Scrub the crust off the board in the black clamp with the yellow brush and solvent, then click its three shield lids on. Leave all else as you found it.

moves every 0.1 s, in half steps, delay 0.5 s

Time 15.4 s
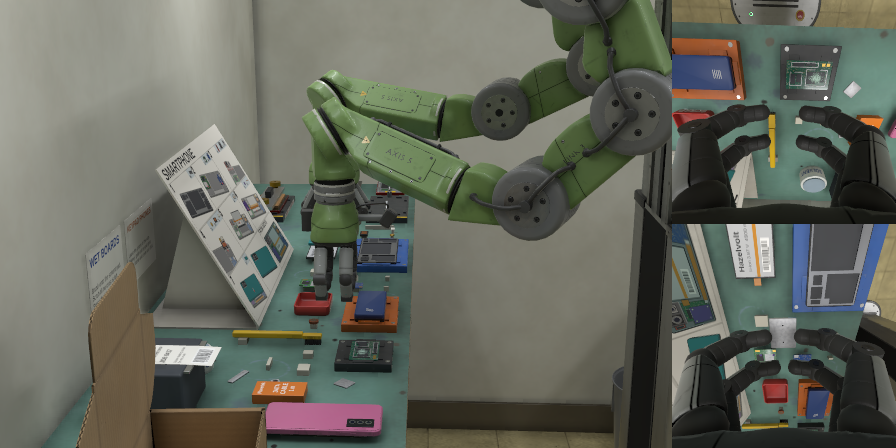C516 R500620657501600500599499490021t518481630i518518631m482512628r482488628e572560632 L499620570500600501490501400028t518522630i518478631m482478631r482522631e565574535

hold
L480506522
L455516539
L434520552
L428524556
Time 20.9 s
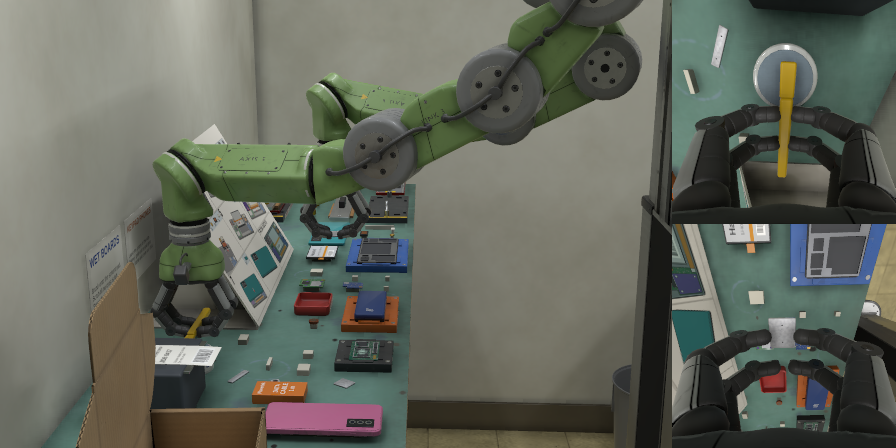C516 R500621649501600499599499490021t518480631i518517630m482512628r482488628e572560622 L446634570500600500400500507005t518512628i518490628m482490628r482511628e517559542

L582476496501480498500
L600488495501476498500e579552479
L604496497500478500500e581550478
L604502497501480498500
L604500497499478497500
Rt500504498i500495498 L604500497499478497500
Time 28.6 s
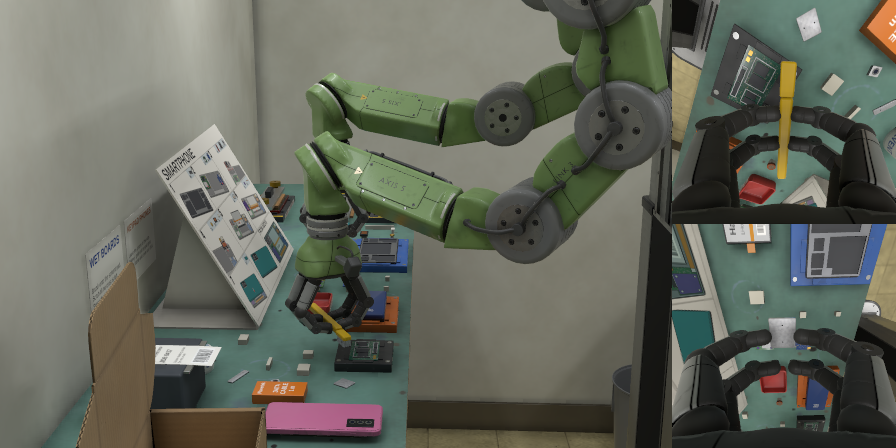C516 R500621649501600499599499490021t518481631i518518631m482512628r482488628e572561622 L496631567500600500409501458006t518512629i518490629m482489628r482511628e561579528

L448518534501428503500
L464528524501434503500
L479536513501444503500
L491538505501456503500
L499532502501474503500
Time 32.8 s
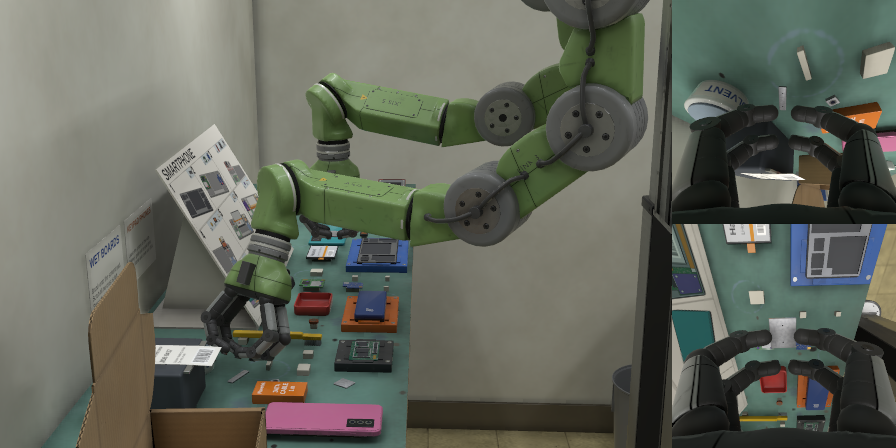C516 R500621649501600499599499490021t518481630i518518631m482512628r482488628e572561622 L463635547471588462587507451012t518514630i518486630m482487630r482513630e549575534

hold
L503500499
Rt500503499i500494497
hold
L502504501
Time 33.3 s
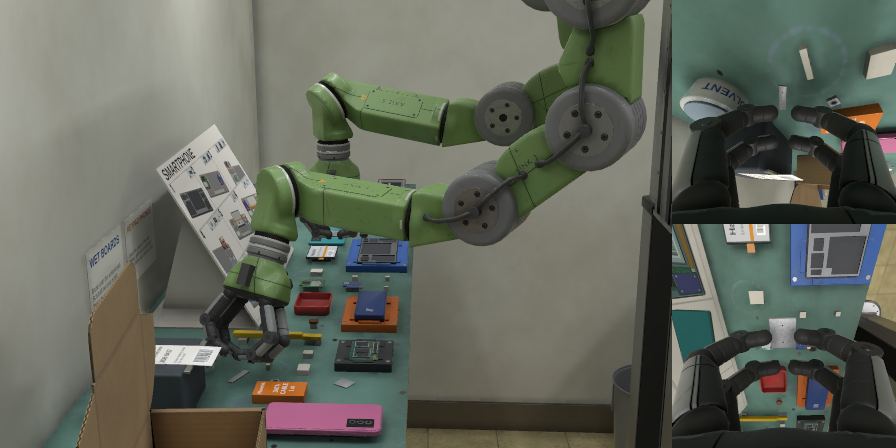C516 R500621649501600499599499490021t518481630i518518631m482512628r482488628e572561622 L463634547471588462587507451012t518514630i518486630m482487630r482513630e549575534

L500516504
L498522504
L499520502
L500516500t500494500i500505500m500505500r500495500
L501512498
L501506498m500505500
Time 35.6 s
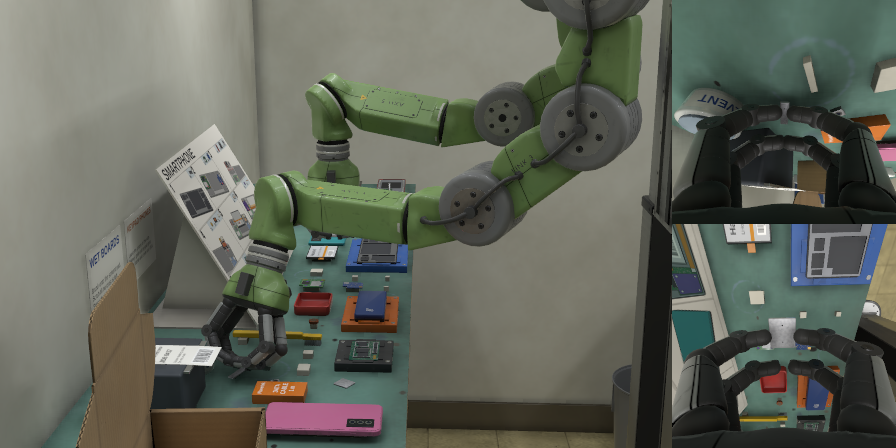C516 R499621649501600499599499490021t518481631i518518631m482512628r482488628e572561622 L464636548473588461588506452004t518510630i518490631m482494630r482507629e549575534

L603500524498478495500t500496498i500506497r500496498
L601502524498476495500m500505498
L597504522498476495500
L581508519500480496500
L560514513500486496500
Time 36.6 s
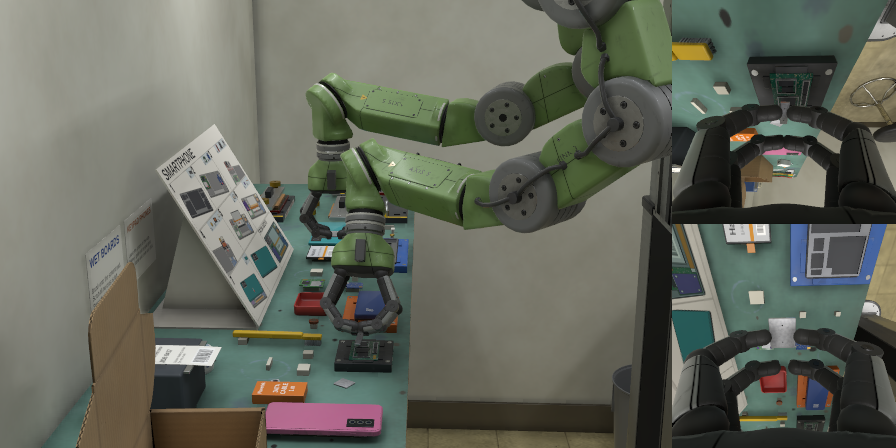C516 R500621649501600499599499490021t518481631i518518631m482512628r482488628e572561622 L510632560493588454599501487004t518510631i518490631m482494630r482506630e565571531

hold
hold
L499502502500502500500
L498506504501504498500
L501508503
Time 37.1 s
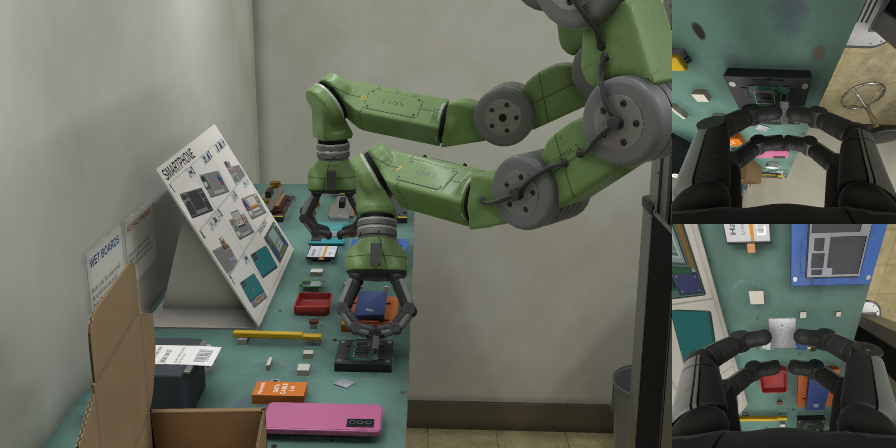C516 R500621649501600499599499490021t518481631i518518631m482512628r482488628e572561622 L513633561495588453600500490003t518509630i518490631m482494630r482507630e566570531

L502508501
L503506499
L501506498t500498499i500503498m500502499r500498499
Lt500499500i500501500m500501500r500499500
L503500499t500501500i500499500m500499500r500501500
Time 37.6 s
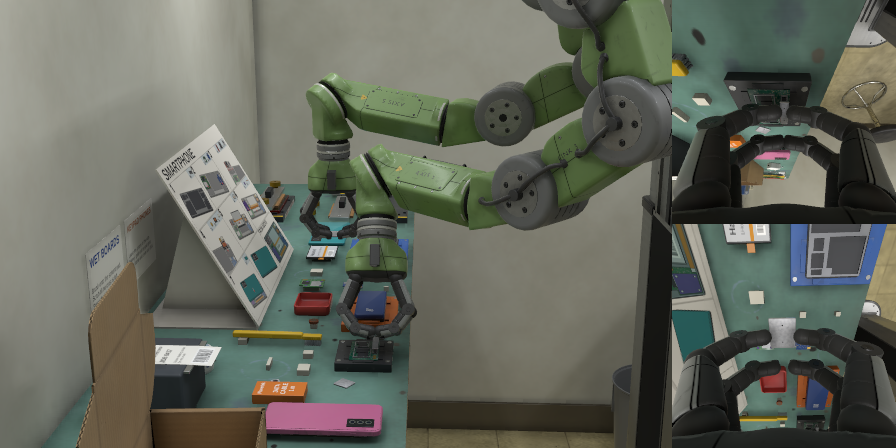C516 R500621649501600499599499490021t518481631i518518631m482512628r482488628e572561622 L513634562495588453599499489003t518509630i518490631m482494630r482507630e565571532

Lt500501500i500498501
Lt500503500i500497501m500498500r500502500
Lt500503500i500496501m500497500r500503500
Lt500503500i500494501m500496500r500504500
hold
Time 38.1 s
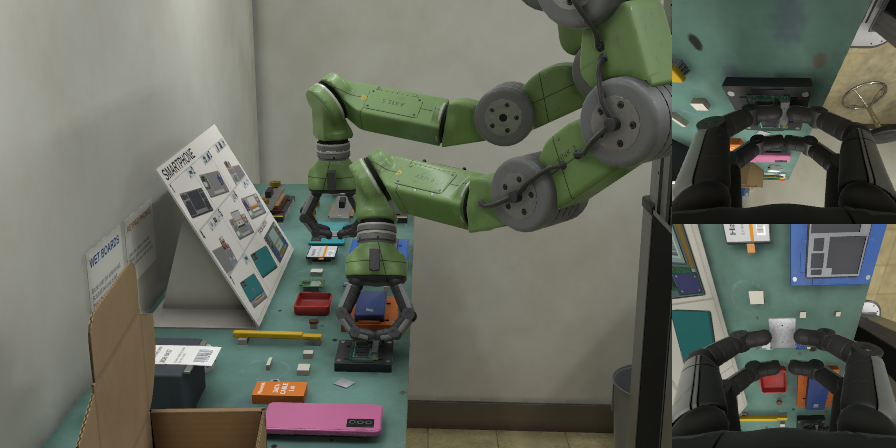C516 R500621649501600499599499490021t518481631i518518631m482512628r482488628e572561622 L513635562495588454599499489004t518510631i518490631m482493631r482507630e565571532

Li500494501
L501498498
L501492498
L501488498504500502500
L500492489520500500500i500501500m500498500r500501500
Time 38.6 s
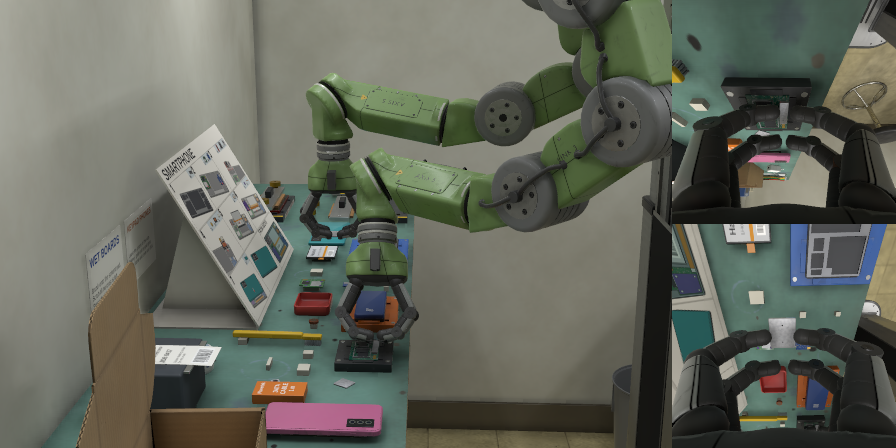C516 R500621649501600499599499490021t518481631i518518631m482512628r482488628e572561622 L513635562495588454599499489011t518514631i518487631m482490630r482511630e565571532

L500502480535500495500t500496500i500504499m500503500r500498500
L501508477544500493500t500494500i500507499m500505500r500496500
L501508477544500495500
L500506485527500498500t500496500i500506499m500505500r500495500
L500504496t500497500i500505500m500504500r500495500
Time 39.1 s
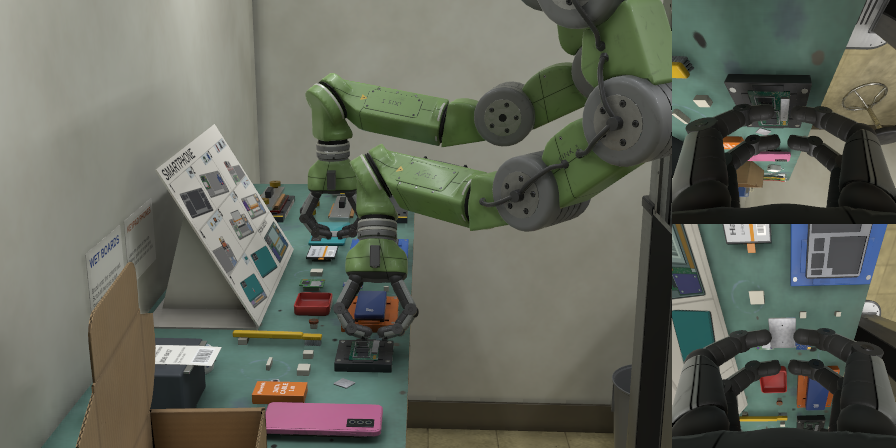C516 R500621649501600499599499490021t518481631i518518631m482512628r482488628e572561622 L513634562495590456599500488016t518514631i518482632m482489630r482512630e566571531

L500506500t500496500i500505500
L502512501i500505500
L502512501500500500500t500499499i500503498m500504498r500497498
L504512500t500497497i500506496m500509495r500492495
L504516500t500494496i500510494m500513492r500488493
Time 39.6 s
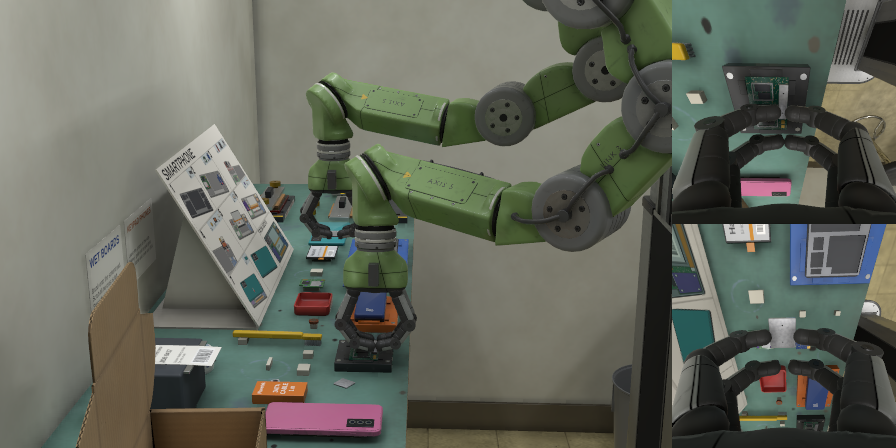C516 R500620648501600499599499490021t518481631i518518631m482512628r482488628e572561622 L513636558498599486599500489002t518508631i518490631m482494631r482508630e575573520

L503516499t500493497i500512494m500514491r500487492
Lt500493497i500511495
hold
hold
L504506500
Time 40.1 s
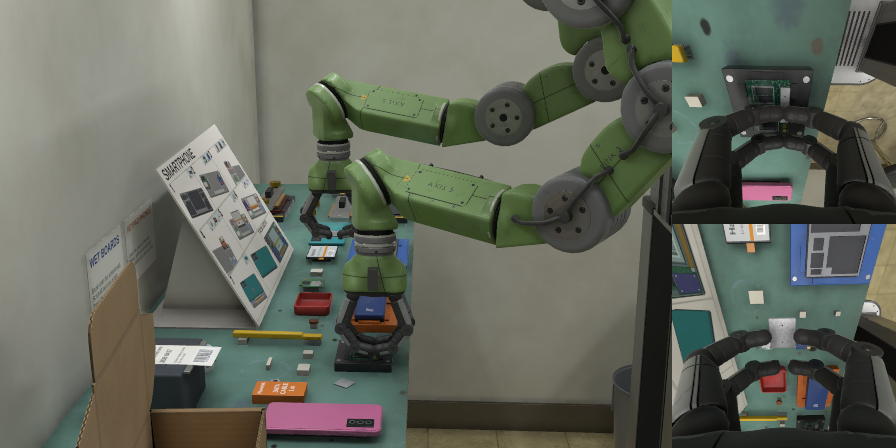C516 R500620648501600499599499490021t518481631i518518631m482512628r482488628e571561622 L512638558498599487599501488000t518505628i518493628m482495631r482506631e575574520

L504498500
L503486499
L502472496498502499500
L496466489500508500500t500499498i500505496m500506494r500494495
L486470477504516500500t500509501i500494499m500494498r500505498
L470482454508532497500t500515501i500487501m500485500r500514500
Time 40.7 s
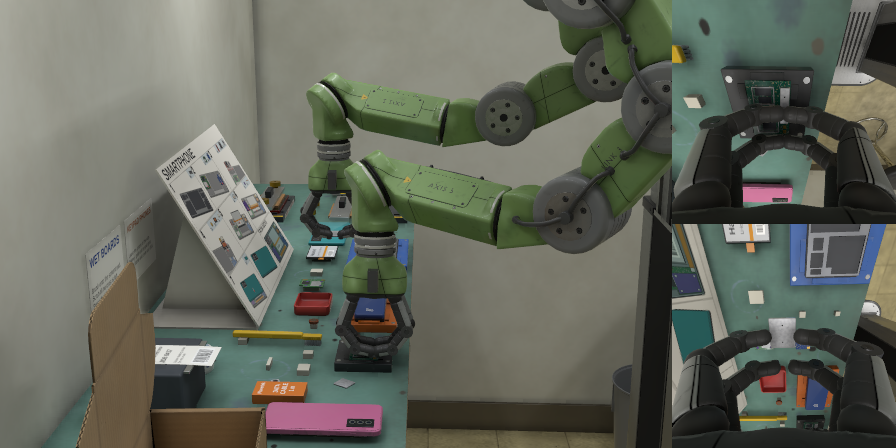C516 R500621648501600499599499490021t518481631i518518631m482512628r482488628e571561622 L513638558498599487599500488000t518505629i518493629m482495631r482506630e575574519

L457492434511546496500t500514502i500486502m500485501r500514501
L452504429512552497500
L456516435511550496500t500503500
L470526454508540497500
L483532473505530498500
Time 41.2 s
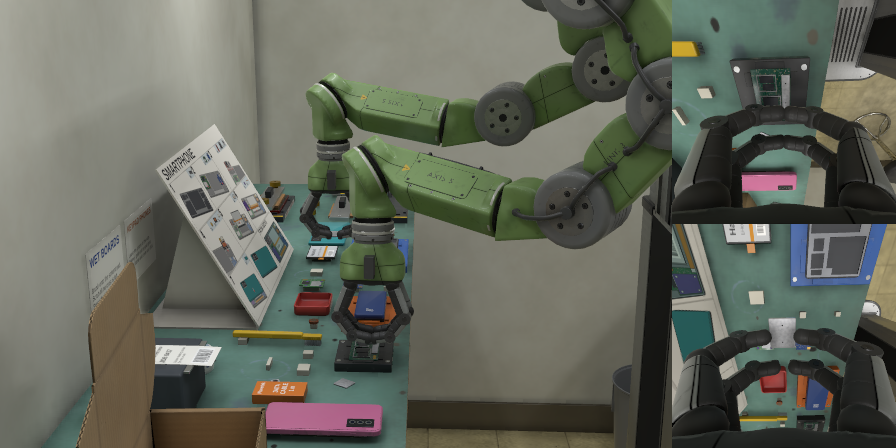C516 R500621649501600499599499490021t518481631i518518631m482512628r482488628e572561622 L510631555498599489598500479002t518509630i518492628m482493629r482508629e576573519

L494522489
hold
hold
hold
L502500501500502500500
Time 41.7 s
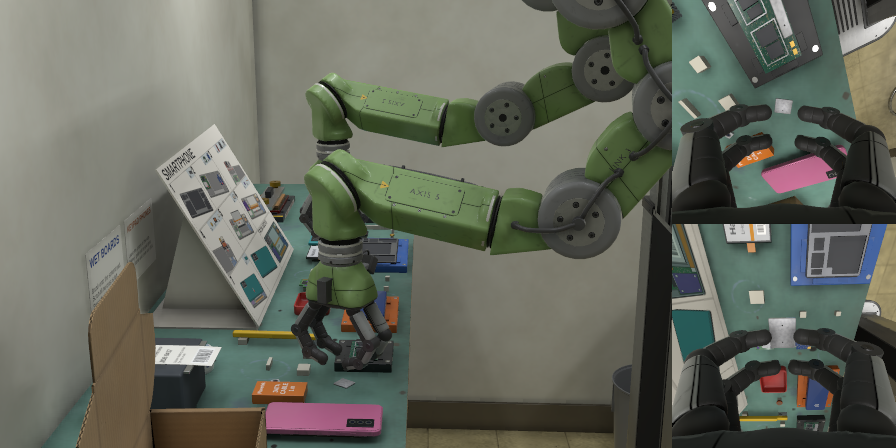C516 R500621649501600499599499490021t518481631i518518631m482512628r482488628e572561622 L500635539500600500581500441025t518521631i518480631m482479631r482520630e574576519

hold
hold
L502510501
L501522503497502501500
L503524503
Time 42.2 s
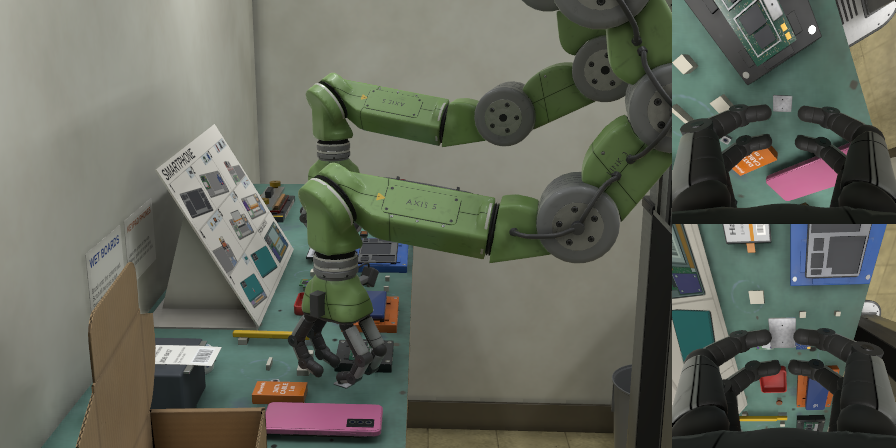C516 R500621649501600499599499490021t518481631i518518631m482512628r482488628e572561622 L499637538500600500578500438025t518521631i518480631m482479631r482520630e574577519

L501518503t500496500i500503500m500503500r500497500
L502512501t500494500i500505500m500505500r500495500
L501508498i500505500m500505500
L501506498t500496500i500505500m500505500r500495500
L503504499t500502500i500501500m500501500r500499500
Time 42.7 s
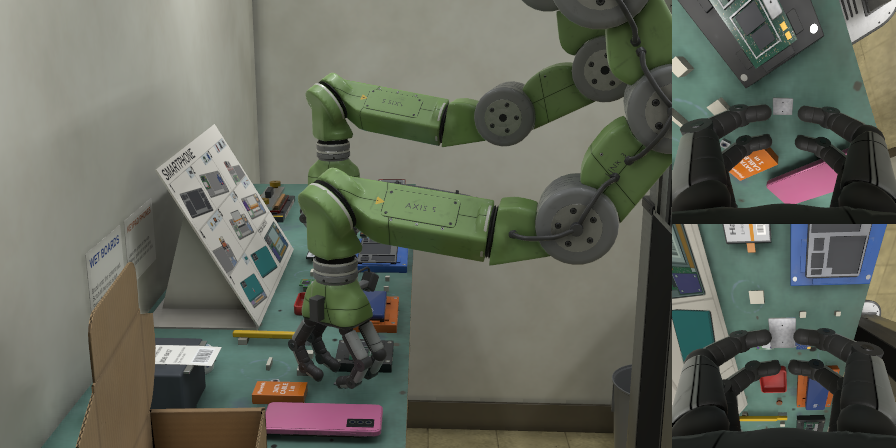C516 R500621649501600499599499490021t518481631i518518631m482512628r482488628e572561622 L499640539500600499577499437025t518521631i518480631m482479631r482520630e573578519

Lt500499498i500504498m500503498r500497498
Lt500498498i500506497m500503497r500497498
Lt500496499m500504498r500496498
Lt500496499
hold
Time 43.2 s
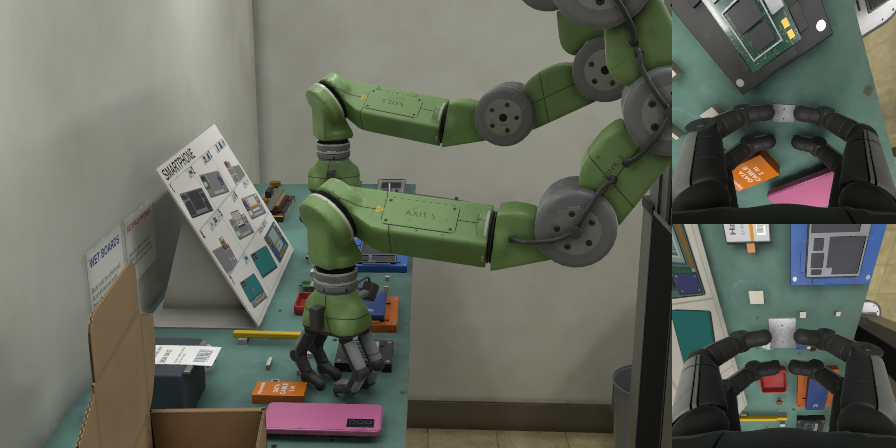C516 R500620649501600499599499490021t518481631i518518631m482512628r482488628e572561622 L499642539500600499577500437018t518516631i518483631m482485631r482515630e573578519

Lt500497499
L503502499
L503490499e500504500
L504476500500496500500e503500499
L507456509500484500500e502492501
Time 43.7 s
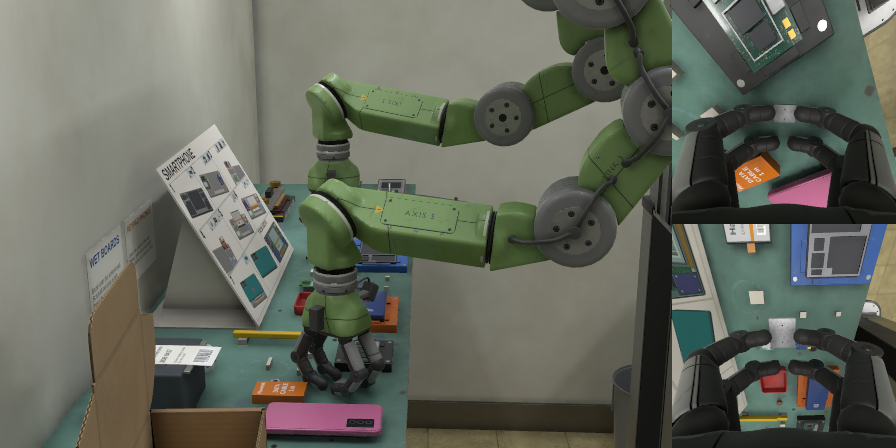C516 R500621649501600499599499490021t518481631i518518631m482512628r482488628e571561622 L499643539500600499577500437018t518517630i518483630m482489628r482511628e573578519

L512446523500472500500
L522454551500460500500
L531472574500450500500
L535490585501448498500
L533506580501452498500
L523520558502462501500
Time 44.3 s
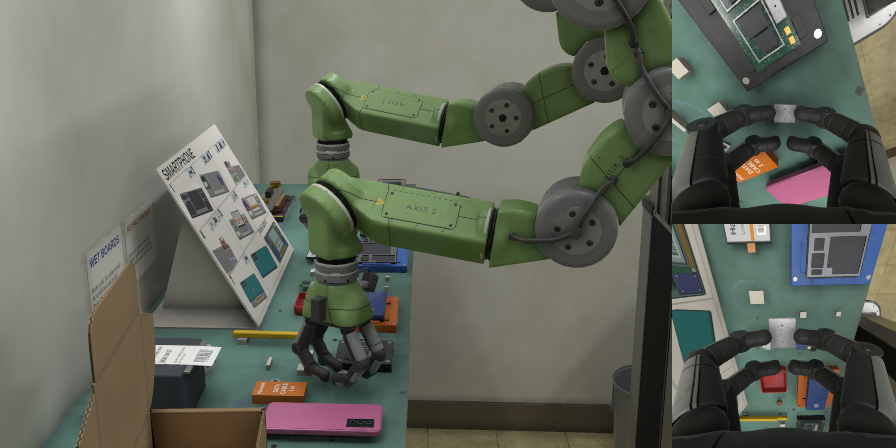C516 R500620648501600499599499490021t518481631i518518631m482512628r482488628e572561622 L499636541500600500582500443017t518517631i518484630m482489628r482511628e574577519

L514528532502476501500
L510520513503488499500
hold
hold
hold
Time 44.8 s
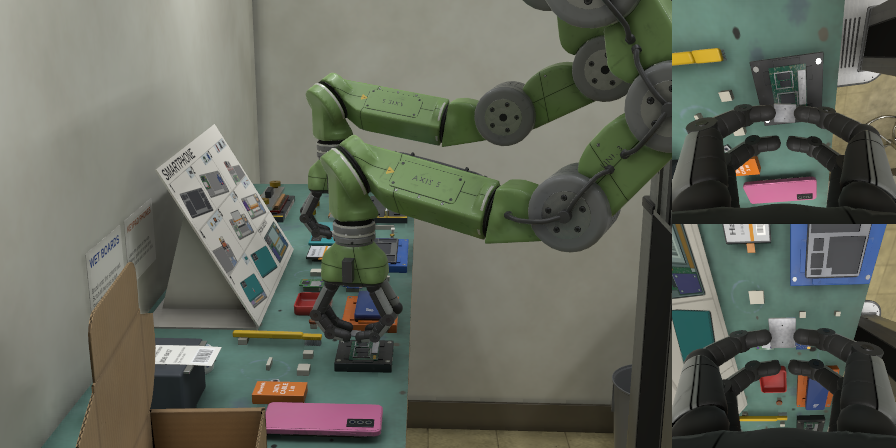C516 R500621649501600499599499490021t518481631i518518631m482512628r482488628e571561622 L507632560500600499598500483017t518517631i518484630m482489628r482511628e573574521

hold
L499502502500502500500
L497506503499504502500
L497508501
L501508498
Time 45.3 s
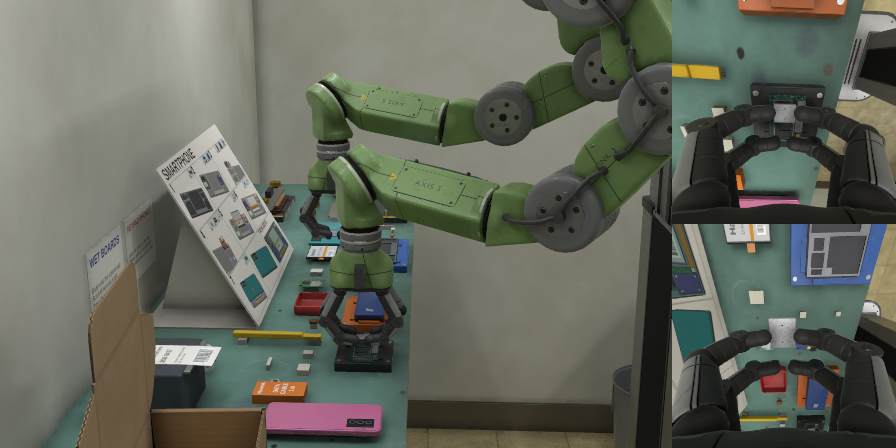C516 R500621649501600499599499490021t518481631i518518631m482512628r482488628e572561622 L508636563500600500600500491017t518517631i518484630m482489628r482511628e573574521

L503508499
L503506499i500504499
Lt500499500i500501500
Lt500501500i500499500m500499500r500501500
Lt500502500m500498500r500502500
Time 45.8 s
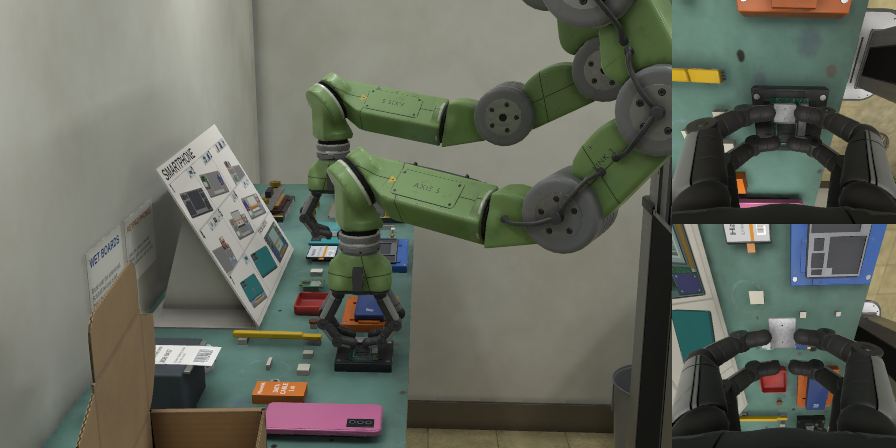C516 R500621649501600499599499490021t518481631i518518631m482512628r482488628e572561622 L508637563500600499599500489017t518517631i518484630m482489628r482511628e572574521

Lt500503500i500498499m500497500r500503500
Lt500504501i500497500m500497500r500503500
Lt500504501i500498500
L503498499t500504501
L502492501496500500500m500499500r500501500
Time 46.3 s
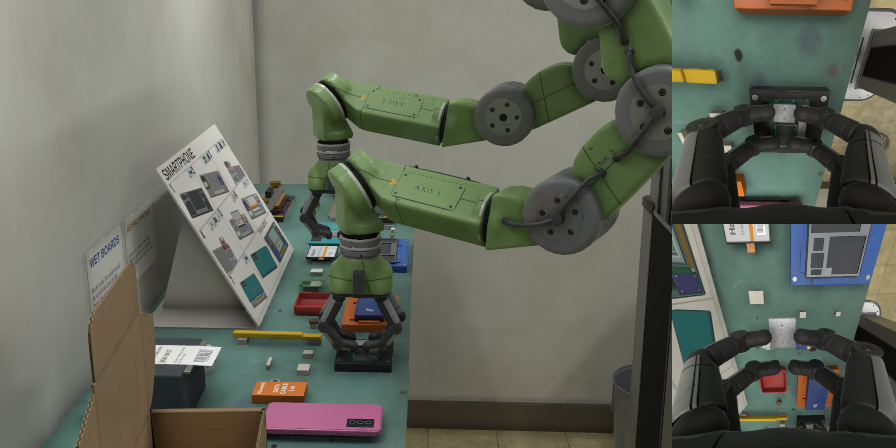C516 R500621649501600499599499490021t518481631i518518631m482512628r482488628e571561622 L508638563500600500599500489018t518517630i518483630m482488628r482511628e572575521

L502486501490500502500
L501486498490500502500t500499500m500497501r500503501
L501492494491500501500t500494500i500502500m500500502r500500502
L501496492488500502500t500492500i500504500m500502502r500498502
L503498493486500503500i500504500
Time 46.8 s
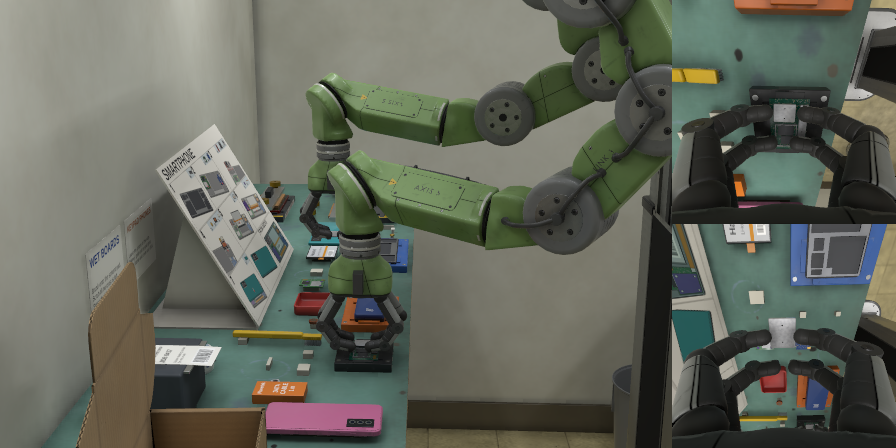C516 R500621649501600499599499490021t518481631i518518631m482512628r482488628e572561622 L508638563500600498599500489025t518522630i518481630m482486628r482514628e572575521

L502500494t500495500i500504500m500504500r500496500
L501500498496500500500i500504500m500505500r500495500
L501502498t500497500i500504500m500505500
L501504498500500500500t500497500i500504500m500505500r500496500
L503508499t500496500i500504500m500505500r500495500
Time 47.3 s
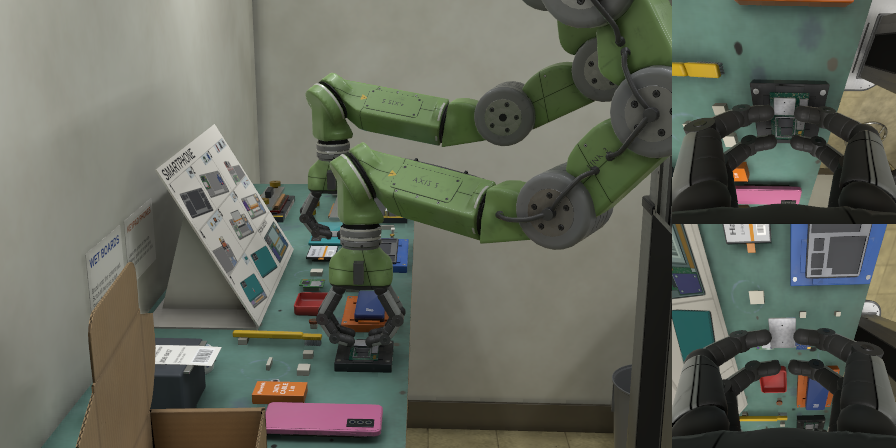C516 R500621649501600499599499490021t518481631i518518631m482512628r482488628e572561622 L508636562498599488599500489015t518515630i518484630m482486630r482514630e571574523

L502510501t500496500i500504500m500505500
L502512501t500496500i500504500r500496500
L503516499i500504501
L503522497t500497501i500504501
L503526497
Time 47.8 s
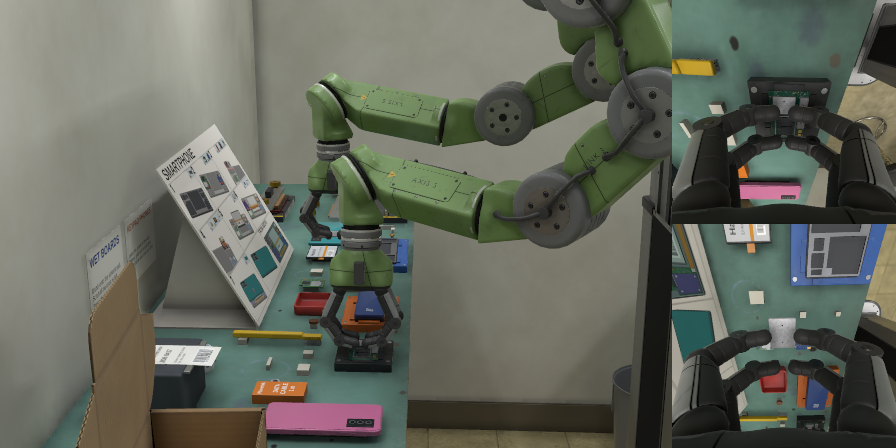C516 R500621649501600499599499490021t518481631i518518631m482512628r482488628e572561622 L508637561498599486599500489005t518510630i518489630m482492630r482508630e570574523

hold
Lt500502501i500500501m500503498r500497498
Lt500499499i500505498m500508495r500492495
Lt500496498i500509496m500512492r500488492
Lt500494499i500510496m500513492r500487492
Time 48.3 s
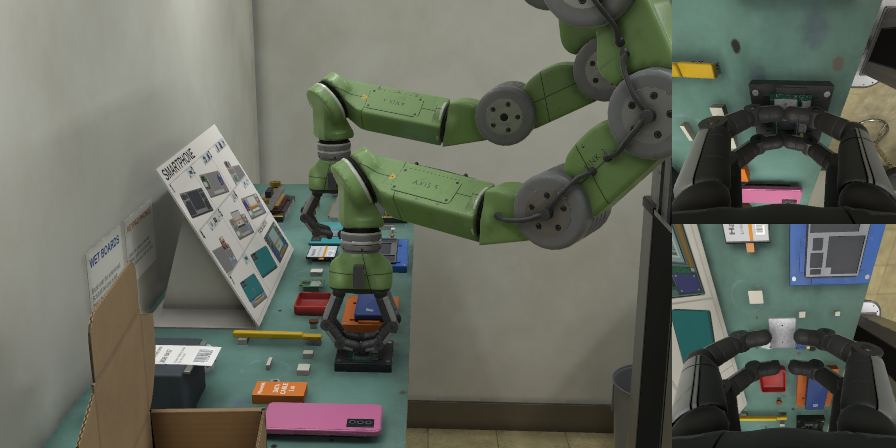C516 R500620648500600499599500490021t518481631i518518631m482512628r482488628e571561622 L507638562497599487599501489000t518506629i518493629m482494631r482507631e570574523

Lm500513492
R501500494
R502502470 L506510496
R504506441 L506498496
R506508415 L506484496
